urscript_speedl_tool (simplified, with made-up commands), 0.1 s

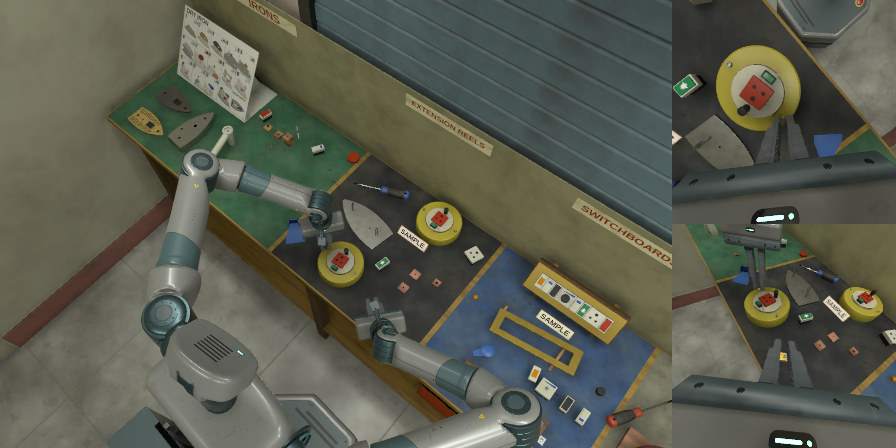R 17 1523 567, -12 71 70, 99 1 17, 12. L -127 1601 794, 0 100 0, -98 0 -20, 12. Camera 1657, -5 88 48, 100 6 0

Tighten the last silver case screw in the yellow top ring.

right: speedl(in_tool([0.000, 0.000, 0.000, 0.00, 0.00, 0.00]), a=5)
right: rq_move(230)
left: speedl(in_tool([0.001, 0.016, 0.005, 0.00, 0.01, -2.05]), a=5)
left: rq_move(231)
